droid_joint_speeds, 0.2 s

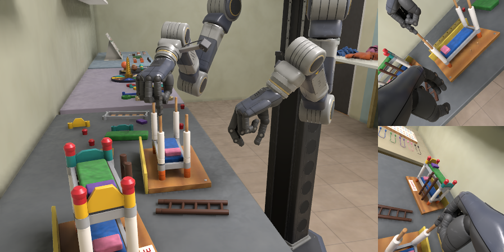R joints -8 35 -28 92 12 -73 13, 535 74 204, 15 18 -97, 85 47 22, 0, tips 21 45 80, 17 46 124, 6 43 75, -10 40 66, -22 39 60. L joints 36 0 -13 123 32 -101 -48, 364 219 132, 0 0 -100, -81 59 0, 25, tips 15 -27 124, 23 -67 126, 7 -67 125, -10 -40 66, -21 -39 59. Torso joints 579. Base. Camera 929 761 426, -55 -78 -32, -82 58 -1

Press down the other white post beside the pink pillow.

[0.01, -0.10, -0.01, -0.06, -0.03, 0.14, -0.03, 1.00, 0.000, 0.000, 0.000, 0.000, 0.000, 0.000, 0.000, 0.000, 0.000, 0.000, 0.000, 0.000, 0.000, 0.000, 0.000, 0.00, 0.01, 0.00, -0.02, 0.00, 0.00, 0.01, 0.74, 0.000, 0.000, 0.000, 0.000, 0.000, 0.000, 0.000, 0.000, 0.000, 0.000, 0.000, 0.000, 0.000, 0.000, 0.000, -0.001, 0.000, 0.000, 0.00]
